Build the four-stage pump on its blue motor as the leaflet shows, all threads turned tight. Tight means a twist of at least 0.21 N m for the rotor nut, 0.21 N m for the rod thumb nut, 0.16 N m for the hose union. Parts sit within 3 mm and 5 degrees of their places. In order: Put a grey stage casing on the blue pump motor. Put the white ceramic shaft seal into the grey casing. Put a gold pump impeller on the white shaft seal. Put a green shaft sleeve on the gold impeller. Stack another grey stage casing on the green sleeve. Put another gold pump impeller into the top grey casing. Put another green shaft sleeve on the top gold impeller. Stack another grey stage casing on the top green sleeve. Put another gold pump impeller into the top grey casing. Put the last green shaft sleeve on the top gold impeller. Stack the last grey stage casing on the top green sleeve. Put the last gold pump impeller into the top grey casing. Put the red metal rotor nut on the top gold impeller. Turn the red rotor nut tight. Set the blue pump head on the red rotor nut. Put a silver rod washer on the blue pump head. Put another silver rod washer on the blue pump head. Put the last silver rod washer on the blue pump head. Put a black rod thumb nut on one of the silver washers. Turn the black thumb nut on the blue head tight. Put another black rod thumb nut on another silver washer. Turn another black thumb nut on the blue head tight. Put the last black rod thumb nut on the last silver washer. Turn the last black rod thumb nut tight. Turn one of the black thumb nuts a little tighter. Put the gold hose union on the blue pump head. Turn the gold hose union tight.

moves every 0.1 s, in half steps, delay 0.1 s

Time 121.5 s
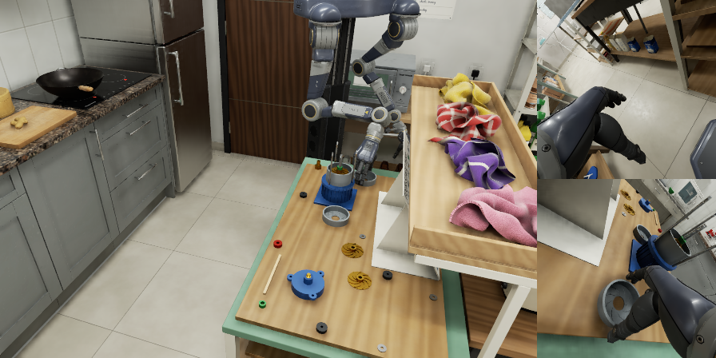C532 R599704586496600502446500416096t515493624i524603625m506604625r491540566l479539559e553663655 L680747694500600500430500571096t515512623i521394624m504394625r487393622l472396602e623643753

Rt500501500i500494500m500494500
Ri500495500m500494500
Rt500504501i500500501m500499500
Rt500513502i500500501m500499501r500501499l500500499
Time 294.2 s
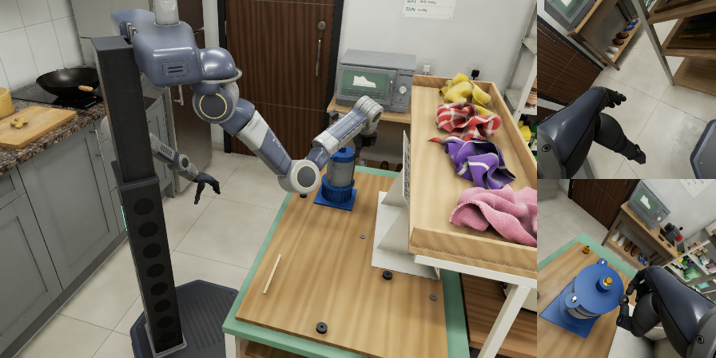C532 R579662551500600500530500595011t517528607i518564608m507544564r490542557l478542552e522640477 L437747606500600500428500431096t515512623i521394624m504394625r487393622l472396602e376642551

Rt500497500m500500506r500499506l500499504
Rm500500506r500499505l500499503
Rl500500502
Rr500500502l500500502
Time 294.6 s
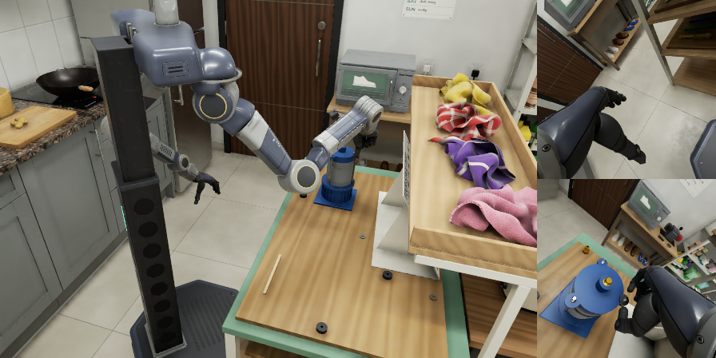C532 R579662551500600500530500595018t517524607i517570608m507544572r490540563l478540556e522640477 L437747606500600500428500431096t515512623i521394624m504394625r487393622l472396602e376642551

Rm500500501r500500502
R498500499
Rl501500501
Rr500500501
R497496500
R497486500l500499501
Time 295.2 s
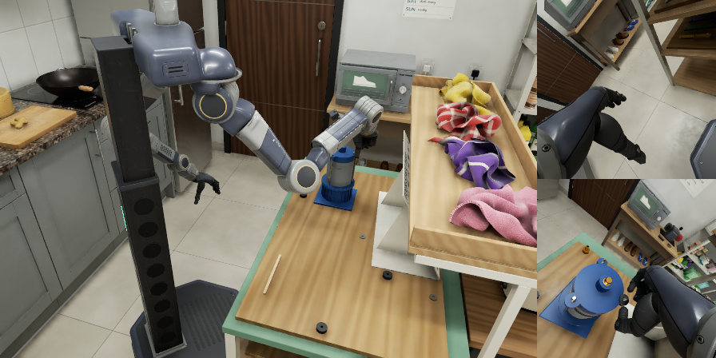C532 R579662551500600500530500595018t517524607i517570608m506544574r490540566l479540559e522640477 L437747606500600500428500431096t515512623i521394624m504394625r487393622l472396602e376642551

R498472499
R498452499e521478496
R497440497
R498452490500504500500
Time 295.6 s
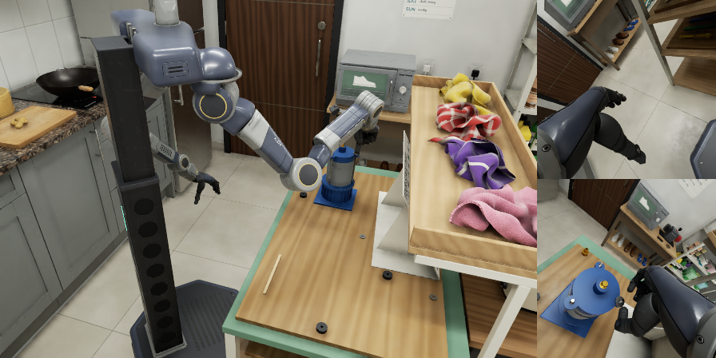C532 R579654551500600500530500595018t517524607i517570608m506544574r490540566l478539559e525636477 L437747606500600500428500431096t515512623i521394624m504394625r487393622l472396602e376643551

R498474480500510500500
R501496464500520500500
R499510450502528501500
R498518442502532501500
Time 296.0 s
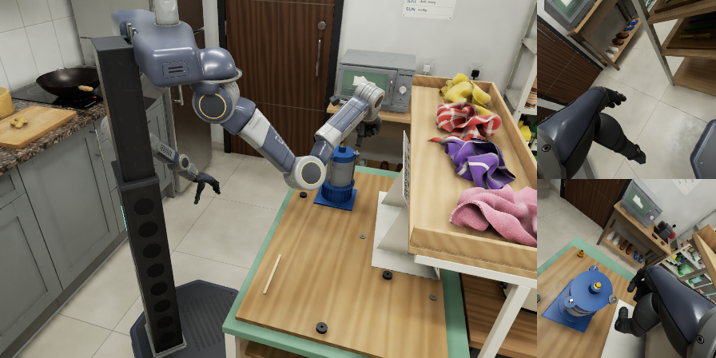C532 R579650545500600501541500591018t517524607i517570608m506544574r490540566l478539559e522639473 L437747606500600500428500431096t515512623i521394624m504394625r487393622l472396602e376643551

R499520440500534500500
R499520440497536500500
R498518439497536500500
R498518439500534500500
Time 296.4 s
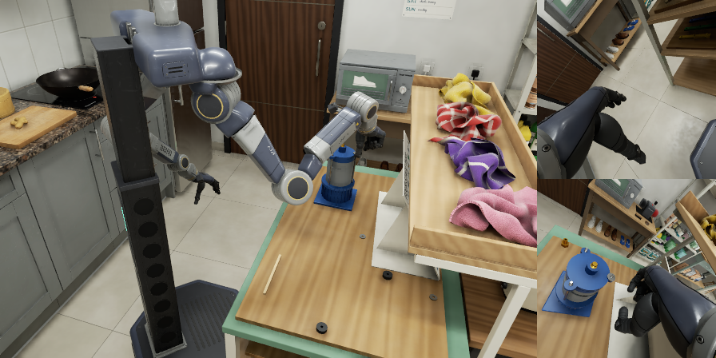C532 R579655532499600501563500577018t517524607i517570608m506544574r490540566l478539559e514646469 L437747606500600500428500431096t515512623i521394624m504394625r487393622l472396602e376643551

R499520440500534500500
R501520439500534500500
R501518439497534500500
R498518439497536500500
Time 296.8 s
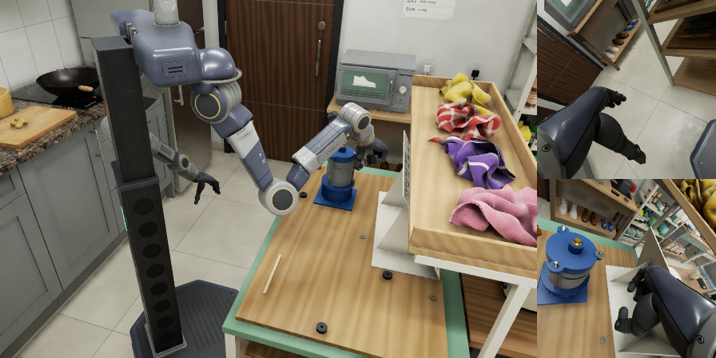C532 R580659518500600501581500558018t517524607i517570608m506544574r490540566l478539559e505651467 L437747606500600500428500431096t515512623i521394624m504394625r487393622l472396602e376643551

R498518442500534500500e465516492
R499518445500532500500
R499516450498528499500
R498514455497518500500
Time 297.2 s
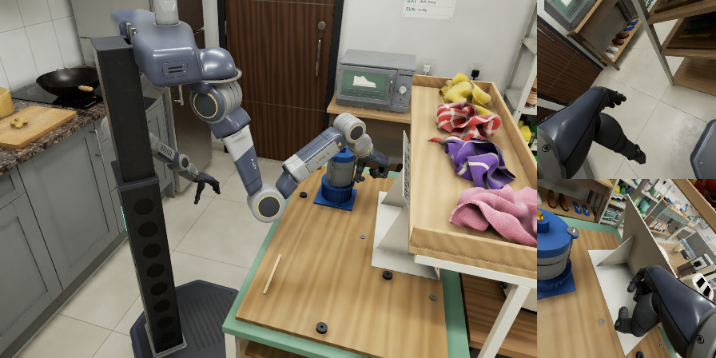C532 R580664506500600501593500536018t517524607i517570608m506544574r490540566l478539559e497655466 L437747606500600500428500431096t515512623i521394624m504394625r487393622l472396602e377643551

R499512453499508502500
R500520436500502500500
R500526418
R499530406
